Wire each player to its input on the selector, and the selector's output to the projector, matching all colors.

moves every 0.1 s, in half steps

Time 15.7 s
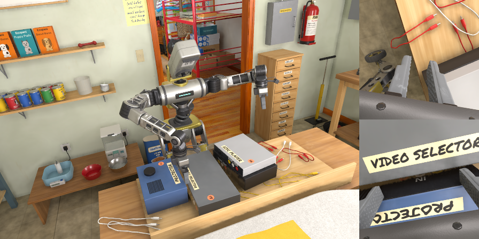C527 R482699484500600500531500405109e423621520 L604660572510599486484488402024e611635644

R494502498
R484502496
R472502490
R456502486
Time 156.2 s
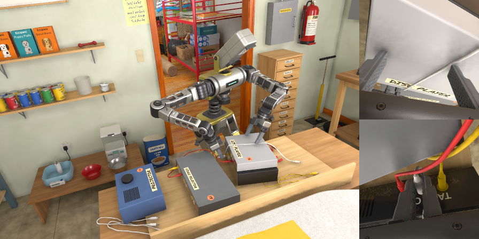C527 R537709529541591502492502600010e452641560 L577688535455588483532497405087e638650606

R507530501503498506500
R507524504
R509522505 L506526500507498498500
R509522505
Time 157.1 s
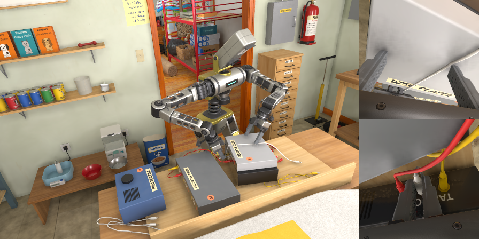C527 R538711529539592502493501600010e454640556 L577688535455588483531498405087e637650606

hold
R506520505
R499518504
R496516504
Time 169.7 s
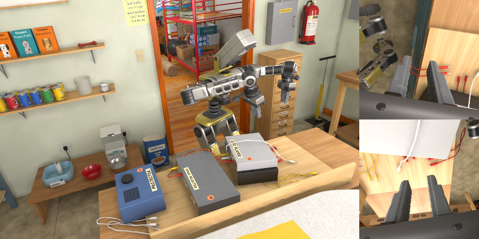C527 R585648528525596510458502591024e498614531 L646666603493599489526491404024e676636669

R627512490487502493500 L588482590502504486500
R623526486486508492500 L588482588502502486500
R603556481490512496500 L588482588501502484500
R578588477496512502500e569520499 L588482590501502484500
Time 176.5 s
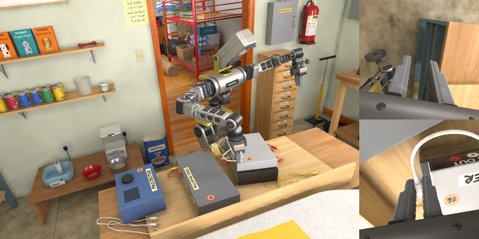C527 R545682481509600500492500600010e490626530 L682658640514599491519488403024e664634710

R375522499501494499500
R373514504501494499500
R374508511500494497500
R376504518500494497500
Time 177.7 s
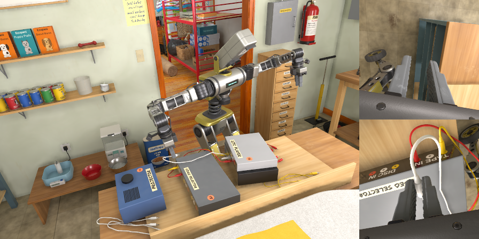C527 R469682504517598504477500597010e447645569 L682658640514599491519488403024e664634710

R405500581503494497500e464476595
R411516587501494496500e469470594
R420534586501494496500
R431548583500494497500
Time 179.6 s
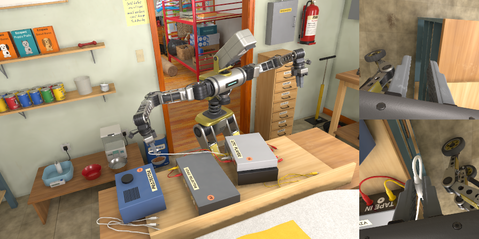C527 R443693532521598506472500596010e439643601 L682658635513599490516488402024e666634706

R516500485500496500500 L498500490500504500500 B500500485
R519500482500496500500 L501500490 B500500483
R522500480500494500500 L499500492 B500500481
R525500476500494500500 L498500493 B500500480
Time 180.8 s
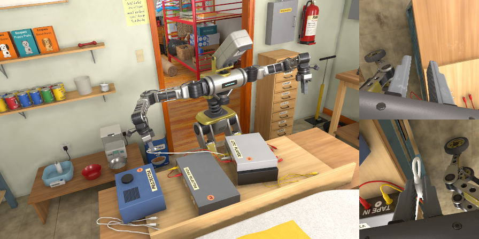C527 R440693535521598505474501597010e432642605 L677658607511599488494488401024e677634679

R535500465500492500500 B500500477
R536500465500492500500 L501500503 B500500479
R535500467500492500500e504502459 L502500505498498499500 B500500480
R533500468500490500500 L502500505 B500500481
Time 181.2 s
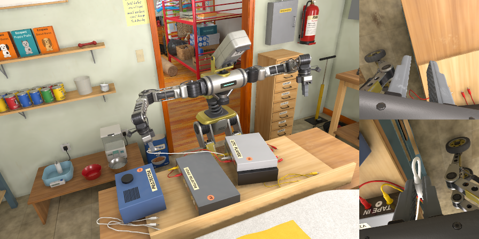C527 R440693535521598505475500597010e430641604 L675658600510599487489488401024e679634672

R531498471500492500500 L500500504 B500500482
R529500472500492500500 L502500505 B500500485
R528500474500494500500 L504500506500498500500 B500500487
R524500476500494500500 L503500508 B500500489
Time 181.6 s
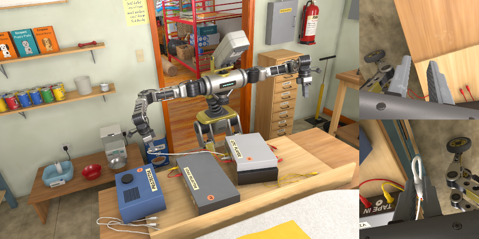C527 R441693534521598506473500596010e428640603 L673658595510599486485488402024e679634667

R520500480500494500500 L503500508500498500500 B500500490
R516500483 L503500508500498500500 B500500493
R515500487500496500500 L503500508 B500500496
R512500488 L504500511500498500500
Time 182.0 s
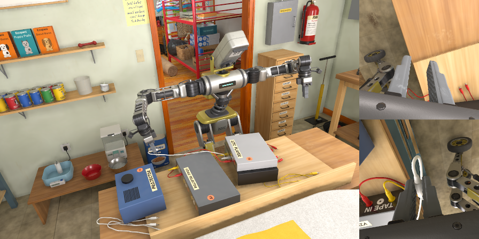C527 R443693532521598506472500596010e428639601 L672658594510599486484488402024e680634666

R510500491500498500500 L504500511
R507498494500498500500 L503500508500498500500
R503498497
R502500496 L501500503
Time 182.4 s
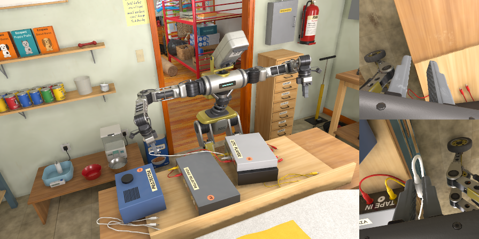C527 R444693531521598507471500596010e429638600 L673658596510598486485488402024e679634668

hold
hold
hold
R513508486 L479504489501498503500
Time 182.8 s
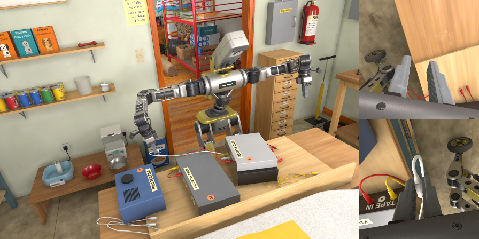C527 R445693531521598506471500596010e429638599 L673658596510599486485488402024e679634668

R527520468 L454510476501496507500
R546532444 L422520458503494512500
R559540429 L400524448504492515500
R564546421 L388526441504490517500
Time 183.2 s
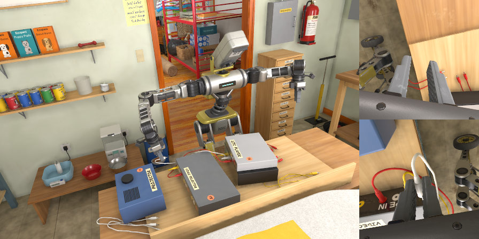C527 R455700518521598507471499596010e432637587 L655663586502599489491489401024e681635656

R561546424 L385526439503490519500
R549538441 L382524441505490519500e492512397
R534528460 L382520441503490519500e483508397
R518516479 L385516439503490519500
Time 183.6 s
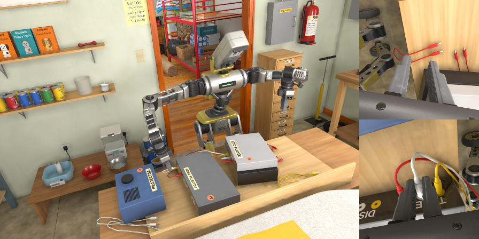C527 R464707507521598507471499596010e440637573 L633667575491599491499491400024e679638634

L383516439503490519500
L383516439501490518500
L383514439500490520500
L383514437500490520500
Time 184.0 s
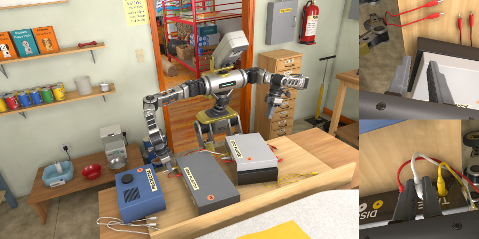C527 R465708506521598506471500596010e440637572 L605671561477597492508494401024e670641612

L383516437500490520500
L383514437498490519500
L383514437498490519500
L384514435498492519500
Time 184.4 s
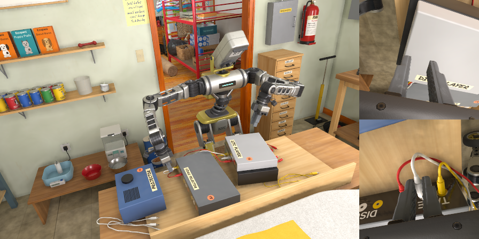C527 R465708507521598506471500596010e440637572 L583673549466594491515496401024e656645596

L384514435498492519500
L387516434498490519500
L387518434497490518540
L389526435497490518540
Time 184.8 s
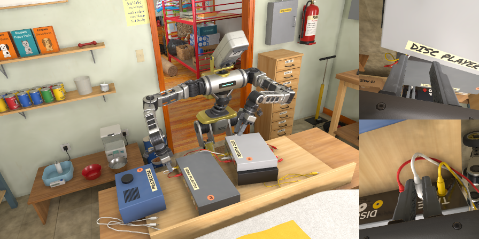C527 R465708507521598506471500596010e440637572 L555678534453587488522498403048e638648584

L388532437496490520540
L392540436496492520525
L394546437495492517500
L396548438496492515500
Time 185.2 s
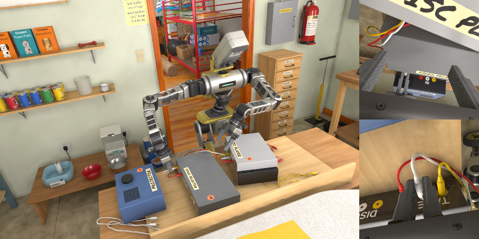C527 R465708506521598507471500596010e440637572 L531686521443580483528500404088e618653579

L403548441496492515500
L432554456495494511500
L464558473495496507500
L488552486
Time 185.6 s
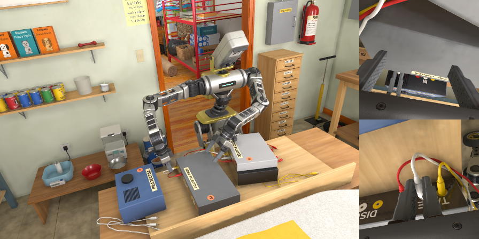C527 R465708507521598507471500596010e440637572 L518698514438576480531501405088e600657579

L501544494497498501500
L503534497
L503526497
L503524499
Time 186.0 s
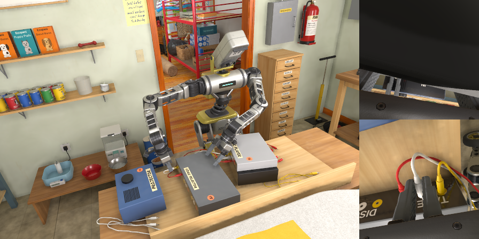C527 R465707507521598506471500596010e440637572 L518701514437575479532500405088e599659580

hold
hold
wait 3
R497502497
hold
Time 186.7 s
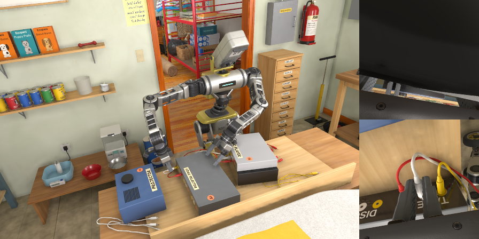C527 R465708507521598506471500596010e440637572 L518701514436574479532500405088e599660580

hold
hold
R503522497501500498500
R509538499502500496500
R513534501502500496500
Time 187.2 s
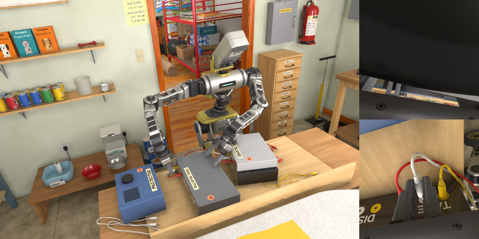C527 R466711507522597507471500596010e441638571 L518701514436574479532500405088e599660580

R515518504
R517508505
R514504502
R509502499
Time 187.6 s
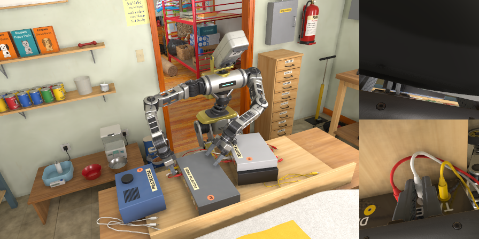C527 R469714508522597507471500596010e441638571 L518701514436574479532500405088e599660580

R504502500501500498500
hold
hold
R512502503
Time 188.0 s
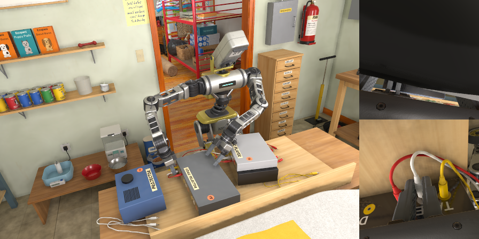C527 R469714508523597507471500596010e441638571 L518701514436574479532500405088e599660580

R524502506 L500526500
R531502509 L495526502
R534502508 L491528505
R529502508 L489528504
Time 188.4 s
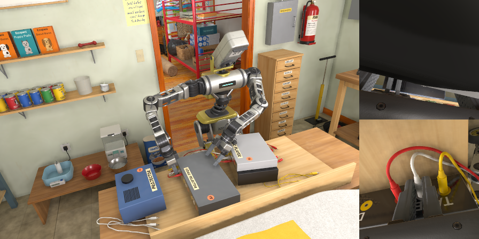C527 R471714509521598505472501596010e441638571 L518701514437574479532500405088e599660580

hold
hold
R518502503 L492528503
R511502500 L494530504
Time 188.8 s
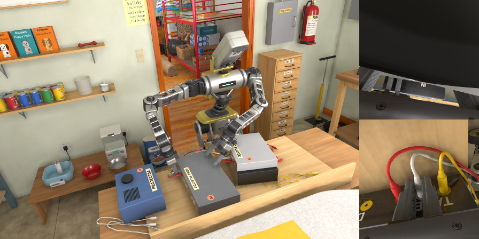C527 R471714509521598506472501596010e441638571 L518701514437575479532500405088e599660580

R504502500 L499530502
R497502497 L506530502
hold
L506532501
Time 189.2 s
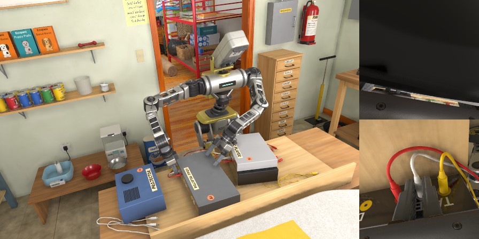C527 R471714508523597507471500596010e441638571 L518701514436574478532500405088e600660581

hold
hold
R496502498500500500514 L504514502
R494498498 L502494501503500493460
R491478496 L502470501502500494460
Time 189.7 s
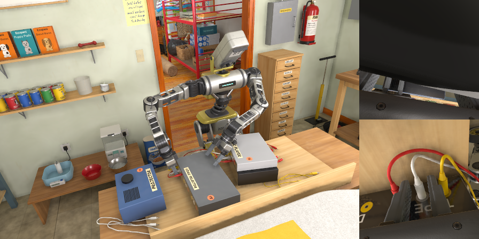C527 R471714508523597507471500596024e441639571 L518701514437575479532500405074e599659580

R491454490 L508446506500500496460
R501434468499500502500 L544440523501502492476
R515430439499500506540 L580444541503506488500
R532450411498500510540 L604446551504508486500
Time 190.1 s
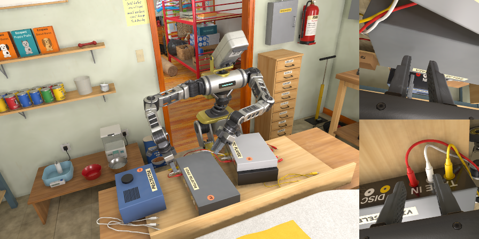C527 R471701501521598506471500596054e444636567 L526690518441578481530499405024e611655579

R543482394497500512540 L610448558503508484500
R540516402498500510540e604500414 L613452562503508482500
R532538420496500509516e600510430 L615458562503510482500
R518556453 L617466561503510482500
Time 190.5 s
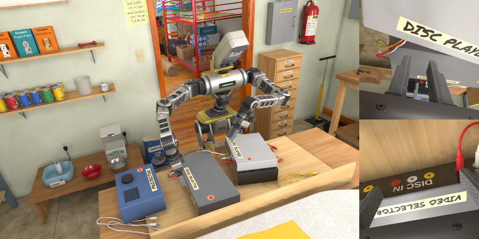C527 R478701483515599505471499596110e464636550 L547680529449584484526497403024e633649582

R509564484 L620474565504510480500
R508548501 L622478566502510479500
R515522506 L622482566502510481500
R514506504 L622486565502510481500
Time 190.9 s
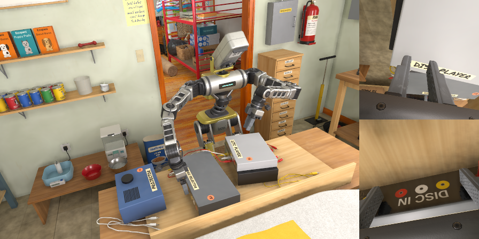C527 R482711480513599504471500596109e468641548 L575674544461591488518495402024e652645592

L624486566502510479500
R502502501 L623486564502510479500
L623484564502510481500
L625486564500512480500
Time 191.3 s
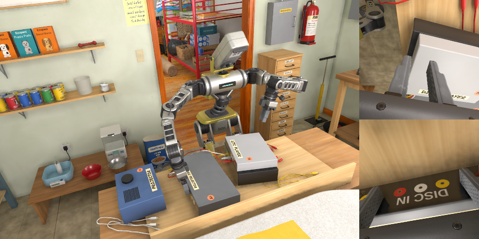C527 R482712480513599504471500596109e468641548 L601671558474596491511493401024e667642607

L625486564500512480500
L625484564500510480500
L623484564500510480500
L623482564498510480500
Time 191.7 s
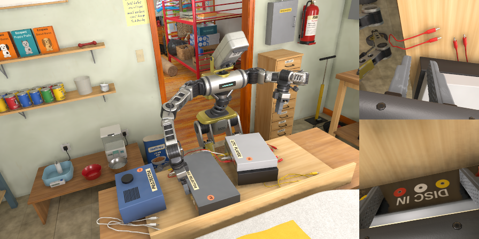C527 R482712480513599504471500596109e468641548 L624668569485599491503491400024e677639627

L623480564497510481500
L623476564497510481500e515482611
L621476563497512481500e507480605
L618474559497512481500
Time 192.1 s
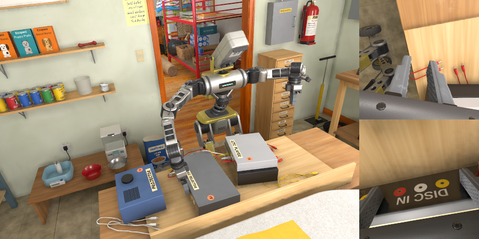C527 R482712480513599504471500596109e468640548 L652663584500599489493489401024e681636651

L613474557497510481500
L591478546497506486500
L565484532498504490500
L534494517
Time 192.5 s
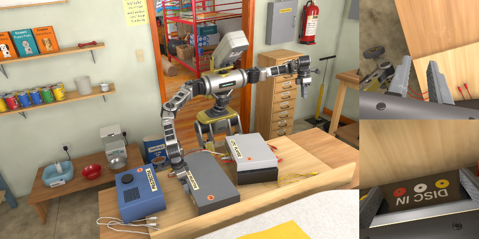C527 R482712480513599504471500596109e468640548 L672658594509599486486487402024e680634666

L511498505501502498500
hold
L498500499501500498500
L500500500
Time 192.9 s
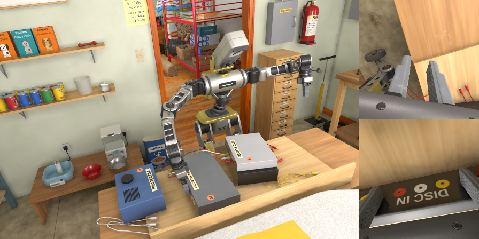C527 R482712480513599504471500596109e468640548 L673658595510599487485488402024e679634667

hold
hold
R508500501
R515500504
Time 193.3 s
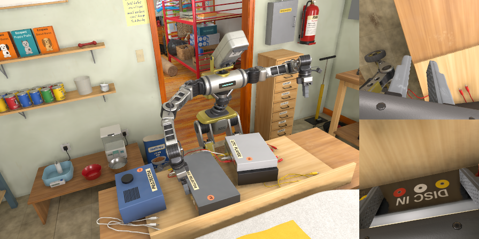C527 R482712480513599504471500596109e468640548 L673658595510599487485488402024e679634667

R524500506
R532498507
R535498509
R537496509
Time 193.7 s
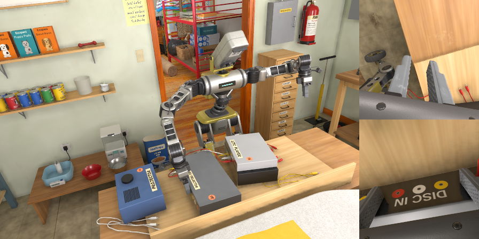C527 R483712482511599503471500596109e467640549 L673658595510599487485488402024e679634667

R534496506
hold
hold
hold
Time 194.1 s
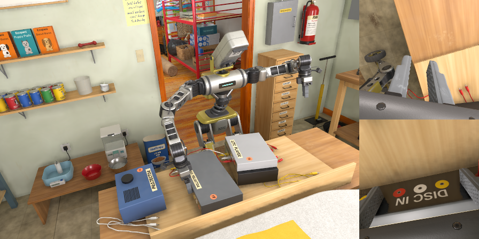C527 R485712482511599503471500596109e467639549 L673658595510599487486488402024e679634667

hold
hold
R522498505
R525498507
